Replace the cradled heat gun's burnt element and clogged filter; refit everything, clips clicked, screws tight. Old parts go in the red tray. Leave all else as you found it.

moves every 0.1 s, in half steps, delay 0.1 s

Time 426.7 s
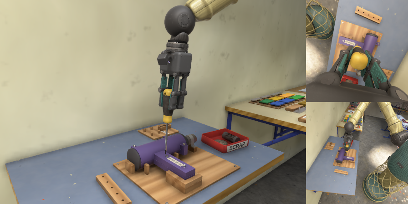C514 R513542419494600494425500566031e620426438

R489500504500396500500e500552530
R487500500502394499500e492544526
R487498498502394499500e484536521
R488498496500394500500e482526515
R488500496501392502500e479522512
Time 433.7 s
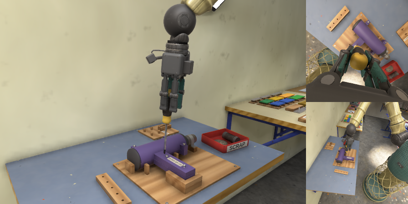C514 R513542416494600501523500597031e606405423

R501500508502396499500e556576561
R498498507502396499500e547574553
R496500508502394499500
R494498508502394499500e526566542
R491500505500394500500e518562538
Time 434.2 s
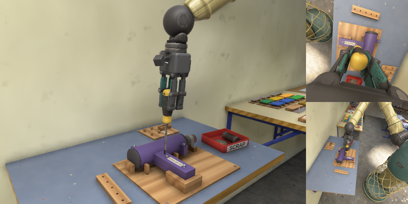C514 R513542418495600496432499573031e618424437

R491500503500396500500e507554531
R490498501502398499500e501546525
R489498500502404499500e497538520
R491498499500408500500e500546523
R490498497500404500500e497544522
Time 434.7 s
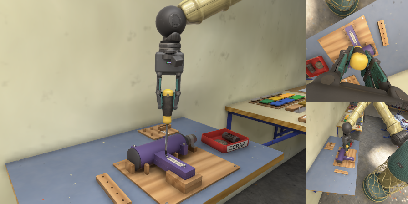C514 R510542419500600494401500490031e618436444

R492500496501400502500e490530514
R491500493503394501500e484518510
R490498491502392499500e484514508
R492498490502400499500e485512505
R495498491500418500500e491510505
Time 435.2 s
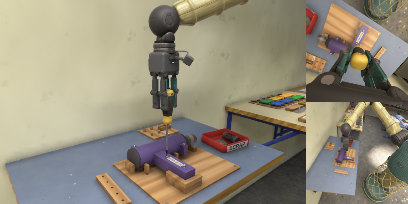C514 R508542418504600497451500413031e615442447

R500500494500444500500
R501504497500474500500
R499508498
R499510498
R499510498
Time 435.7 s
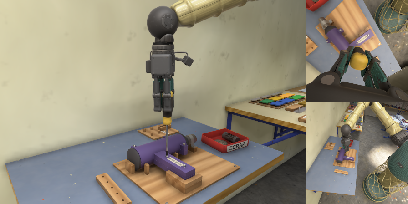C514 R508544417505600499474500403031e613443447

hold
hold
R501504502498546501500
R502506506498590501500e510498499
R504506505499610503500
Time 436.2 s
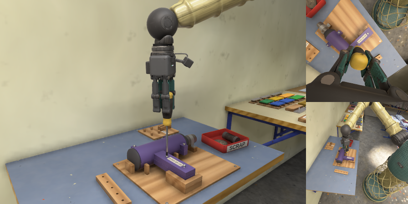C514 R508544418505600498445501416031e613441447

R508506504497610503500
R507506502495610504500e524496496
R506506500495608504500
R508506497495608504500e521492494
R507506495496608506500e521490493
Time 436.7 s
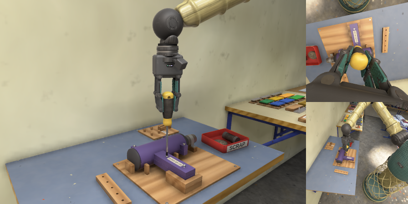C514 R510544419501600496400501500031e617436444

R506506494496608506500e517484489
R504508492496604506500e510478486
R501508491496604506500e505470483
R501506491496602506500e499464479
R501506491496602506500e491458476
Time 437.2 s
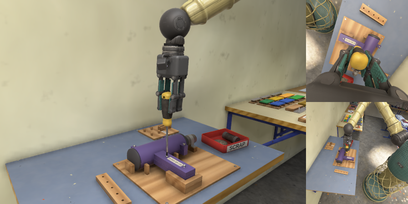C514 R512544417497600498443500582032e616426438

R500506489498602505500e481452471
R498506488498602505500e470446464
R498506488497602503500e460442459
R496506489497604503500e452442456
R494506489494606502500e444442450
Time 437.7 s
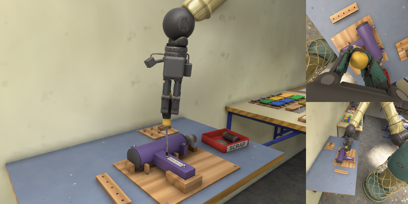C514 R512544415495600504532498595032e606409427

R494506489494608502500e435442443
R492506488494612502500e429444438
R489506487495616504500e426450435
R486506490493620505500e426458437
R485504495493622505500e430466440
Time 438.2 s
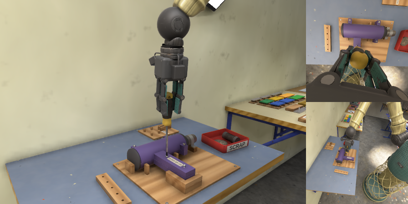C514 R511545414500600508598498520032e584392407

R487504498494622506500e435476445
R487504500494622508500e440480445
R488504502496622508500e440484445
R487506507498622505500e444490450
R490506508498622505500e450494454
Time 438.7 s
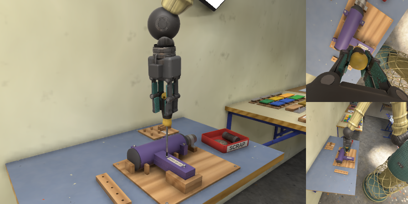C514 R508545414506600503560499420032e566386390

R495506510499624504500e451494454
R500506511499624504500e453496457
R501506508501600502500e460498465
R501506502500552500500
R499506498500516500500
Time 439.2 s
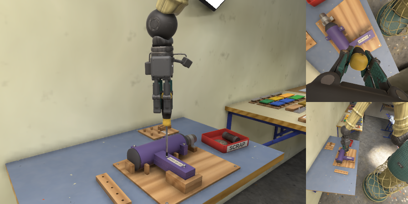C514 R507545417505600499476500403031e557385380

hold
hold
R501496497499502503500
R503486497499494504500e510490488
R502484493499460503500e518490498
